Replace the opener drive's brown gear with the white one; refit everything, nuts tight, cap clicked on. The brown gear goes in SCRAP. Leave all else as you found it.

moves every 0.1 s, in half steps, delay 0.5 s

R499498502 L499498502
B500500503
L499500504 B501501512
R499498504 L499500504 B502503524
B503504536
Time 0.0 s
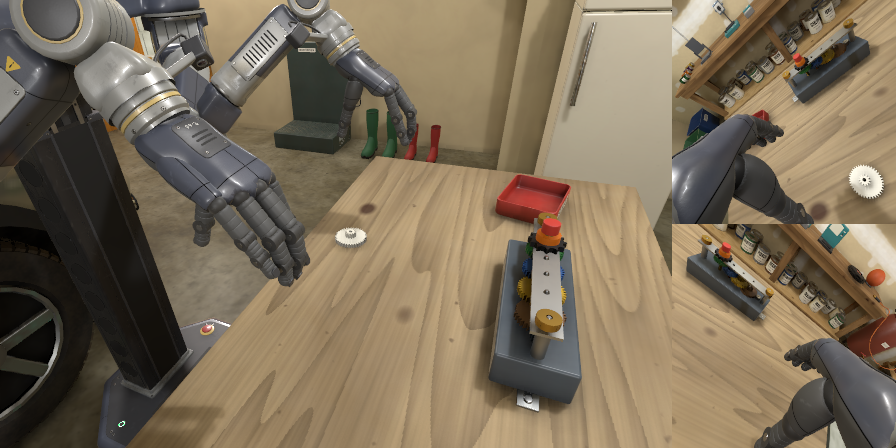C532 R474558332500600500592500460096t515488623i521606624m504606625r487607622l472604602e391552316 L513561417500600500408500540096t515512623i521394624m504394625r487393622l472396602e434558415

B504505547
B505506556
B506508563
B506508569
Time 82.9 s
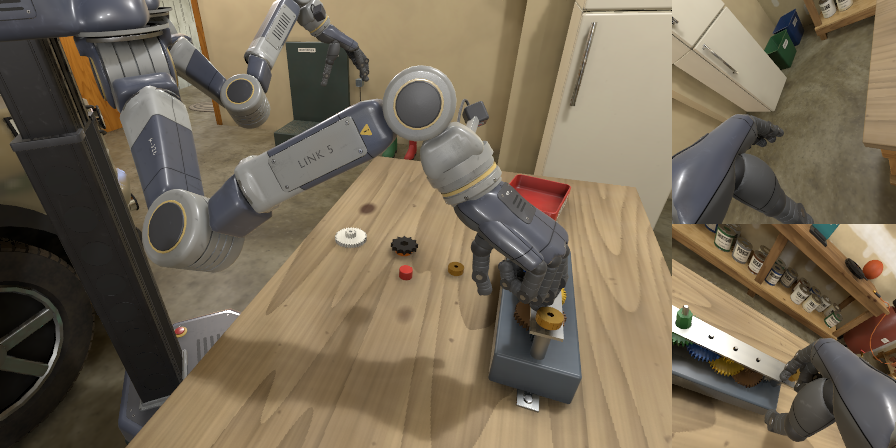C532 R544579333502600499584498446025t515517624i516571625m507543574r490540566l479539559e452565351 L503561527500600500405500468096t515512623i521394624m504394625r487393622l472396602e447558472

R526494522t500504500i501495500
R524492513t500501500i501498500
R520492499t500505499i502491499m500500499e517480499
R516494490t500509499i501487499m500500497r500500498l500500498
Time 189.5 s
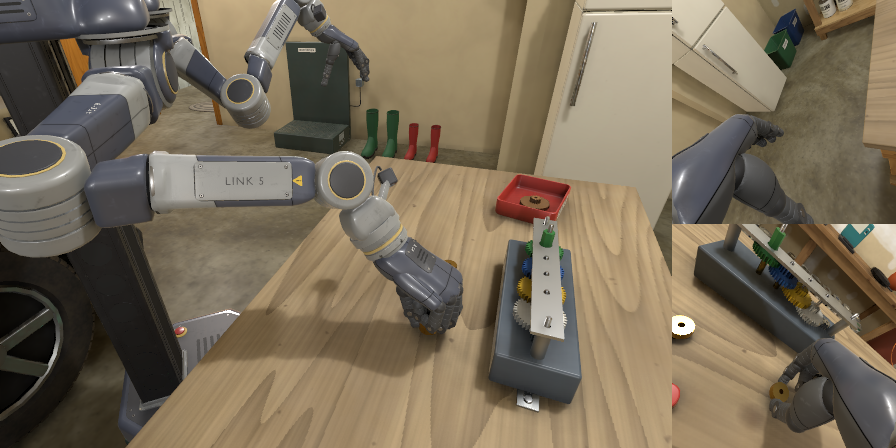C532 R526604347502600499591498459008t515531624i516564625m506544571r490540563l479539557e425542335 L503561526500600500405500468096t515512623i521394624m504394625r487393622l472396602e447558472

R500470500t502514496m500500497r499501498
R505446497
R512428489m500501498r499501499l500501499
R525422477500490500500
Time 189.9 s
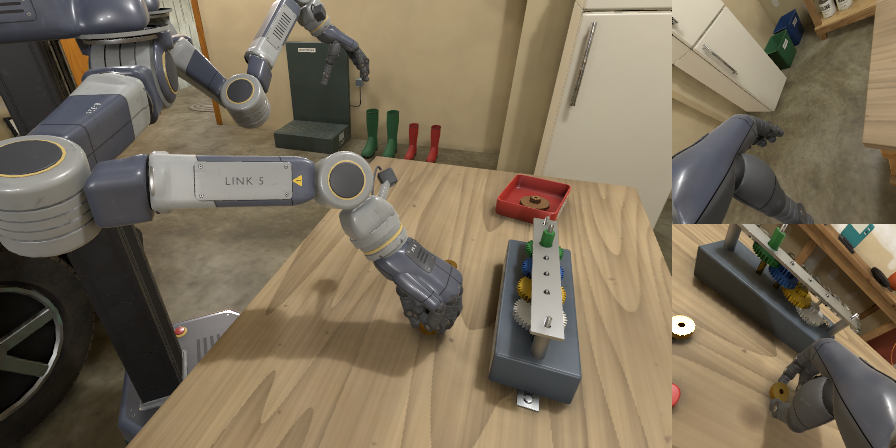C532 R526604347502600499591498459008t515531624i516564625m506544568r491540560l479539554e425542335 L503561526500600500405500468096t515512623i521394624m504394625r487393622l472396602e447558472

R537426466500480500500e524462500
R548434457500476500500m500501499r500501499l500501499e533468502
R556438451500476500500
R559440448500476500500
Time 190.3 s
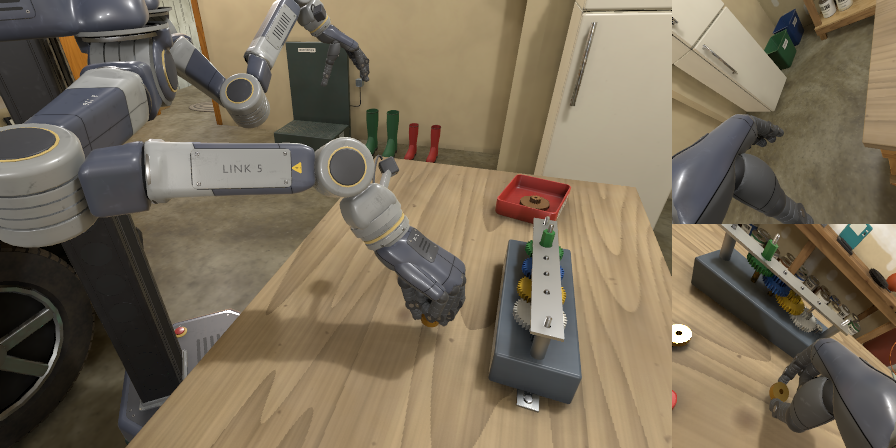C532 R526598347502600499591498459008t515531624i516564625m506544565r490541558l479540552e426538334 L503561526500600500405500468096t515512623i521394624m504394625r487393622l472396602e446558472

R557444449498476499500r500502499
R551462454498478499500
R543482460498480499500
R525506474
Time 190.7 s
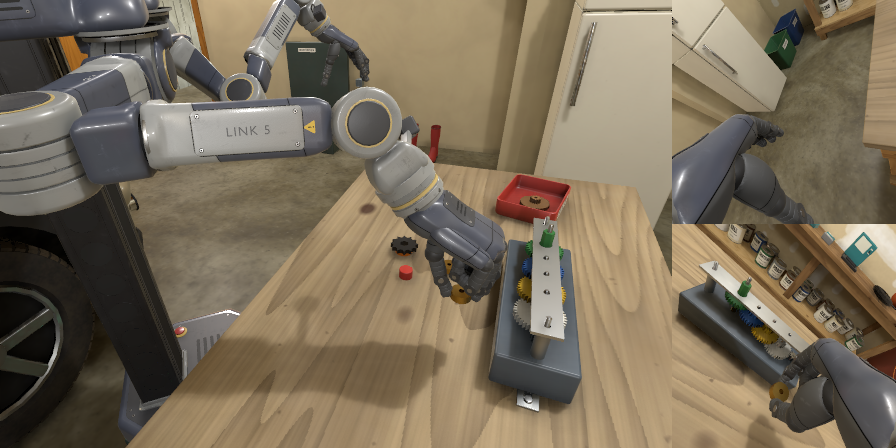C532 R534582340501600500596499470008t515531624i516564625m506545563r490541557l478541551e431530334 L503561526500600500405500468096t515512623i521394624m504394625r487393622l472396602e446558472

R509520489498496499500
R497514497
hold
R496498502
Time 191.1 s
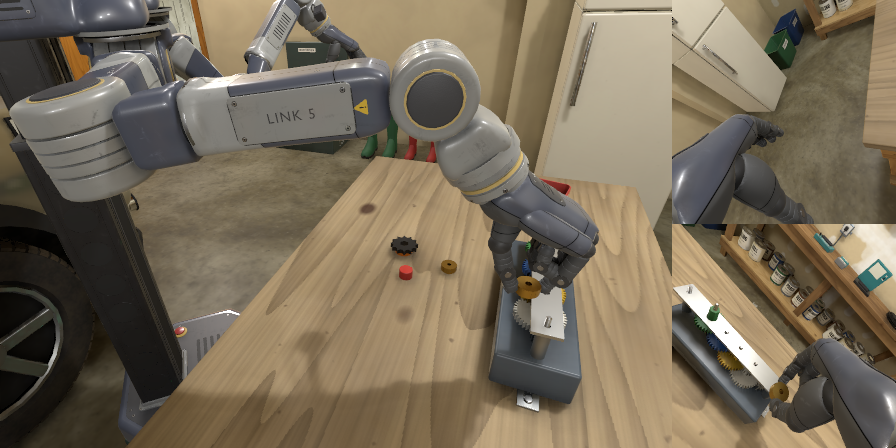C532 R548572329501600500599499488009t515531624i516564625m506545563r490543556l478542551e443529337 L503561526500600500405500468096t515512623i521394624m504394625r487393622l472396602e447558472

hold
hold
hold
R496504502
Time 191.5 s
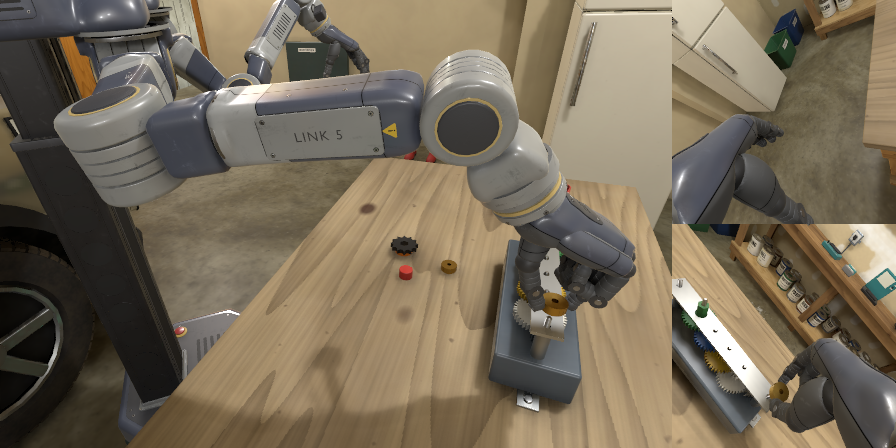C532 R551574325502600500600498493009t515531624i516564625m506545563r490543556l478542551e448532339 L503561526500600500405500468096t515512623i521394624m504394625r487393622l472396602e447558472

R496510502500500497500e498502499
R497514503
R497512500
R497512500
R497510500
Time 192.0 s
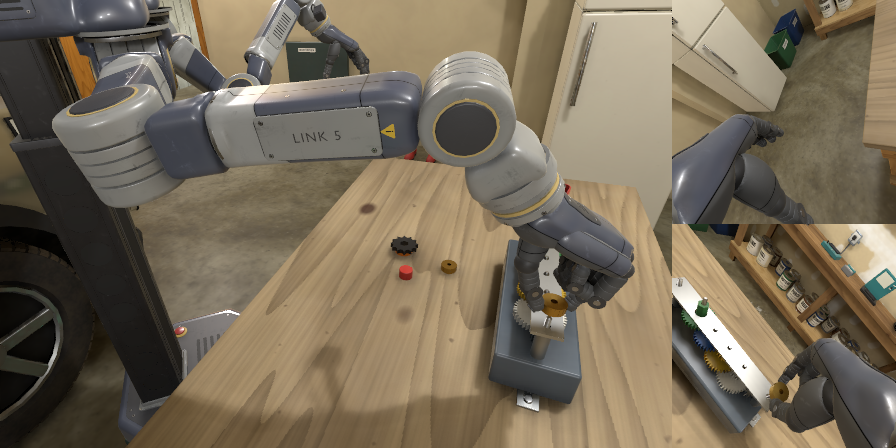C532 R551574325502600500600498493009t515531624i516564625m506545563r490543556l478542551e448532339 L503561526500600500405500468096t515512623i521394624m504394625r487393622l472396602e447558472

hold
hold
hold
R496498502500524500500
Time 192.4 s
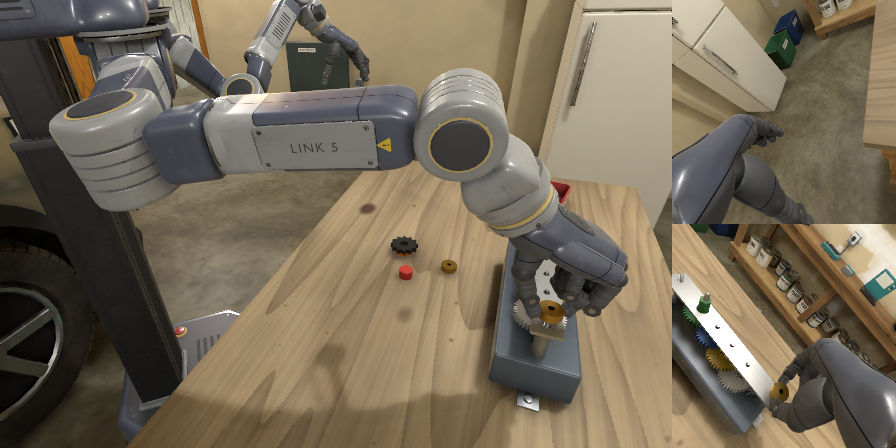C532 R551577325503600500600497493009t515531624i516564625m506545563r490543556l478542551e447533338 L503561526500600500405500468096t515512623i521394624m504394625r487393622l472396602e446558472

R496498502502548501500
R496498502502558501500
R499498502500558503500e518462507
R499498502499558502500
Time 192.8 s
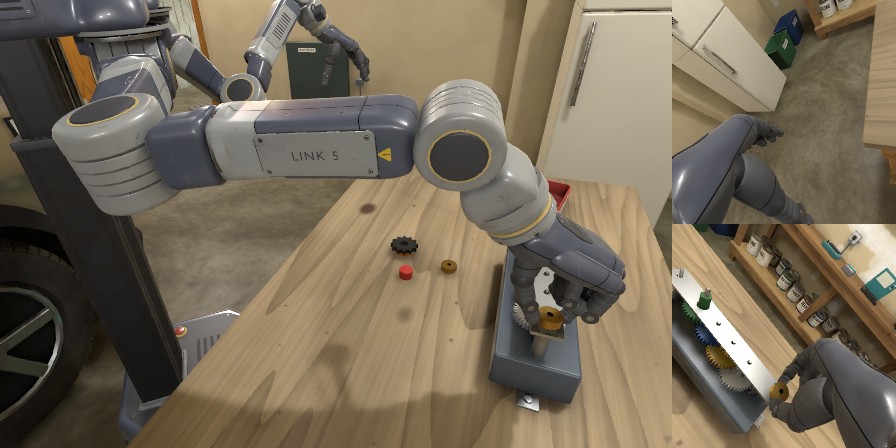C532 R551579325503600500600497493009t515532624i516564625m506545563r490543556l478542551e447534338 L503561526500600500405500468096t515512623i521394624m504394625r487393622l472396602e446558472

R497498500500554500500t502510497i501489497
R497498500501534498500t500504499i500496499
Rt500499500i500501500
R496498502500502500500t500498500i500503500
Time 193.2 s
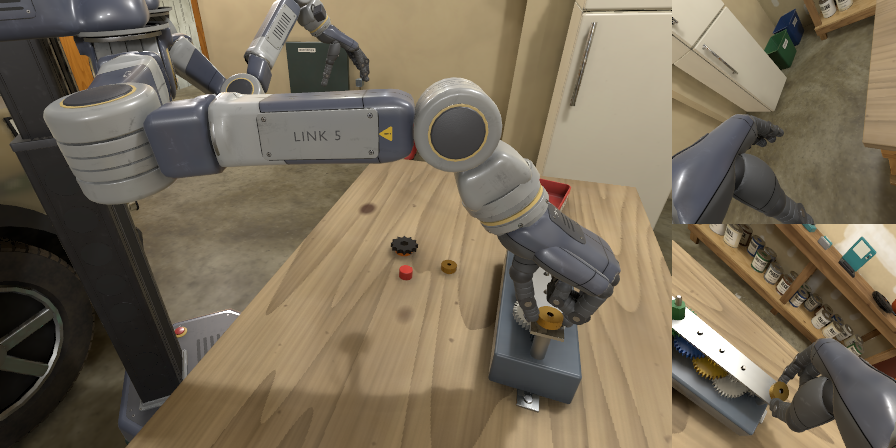C532 R551579325502600500594498465008t515532624i516565625m506545563r490543556l478542551e447530338 L503561527500600500405500468096t515512623i521394624m504394625r487393622l472396602e446558472

Rt500497500i500504500
hold
Rt500497500m500499502r500499501l500499501
Rt500497500m500499505r500499502
